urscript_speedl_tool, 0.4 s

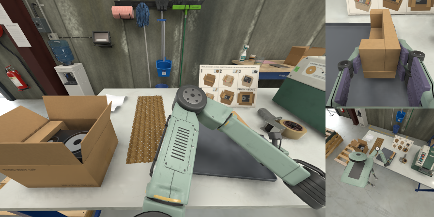R 384 390 342, 8 31 95, 100 0 -9, 53. Base. Head -12 35. Camera 456, 0 57 82, 100 0 0

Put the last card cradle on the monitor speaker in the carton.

speedl(in_tool([0.157, -0.017, -0.040, 0.00, -0.92, -0.01]), a=5)
rq_move(170)
set_base([0.000, 0.000, 0.000])
set_head([0.00, 0.00])
